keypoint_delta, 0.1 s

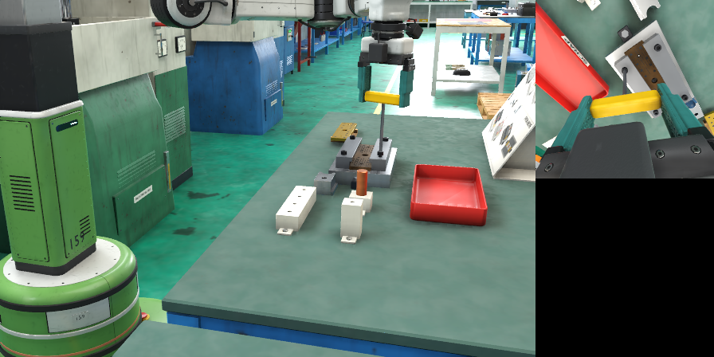R 239 217 1189, 0 100 0, -77 0 64, 83. Base. Camera 398, 0 31 95, 100 1 0

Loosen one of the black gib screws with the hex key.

R500501500513501546488501454 B500500500
